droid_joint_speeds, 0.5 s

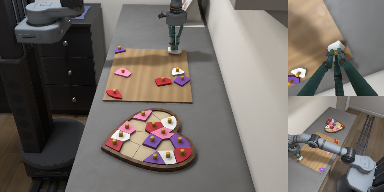R joints -9 -2 69 45 -22 79 -24, 712 130 845, 0 0 -100, -23 97 0, 14. Torso joints 755. Base. Camera 681 -1495 1622, -7 83 -56, 100 8 0

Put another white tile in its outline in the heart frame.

[0.04, 0.20, -0.42, 0.65, 0.10, -0.29, 0.82, 0.94, 0.000, 0.000, 0.000, 0.000]
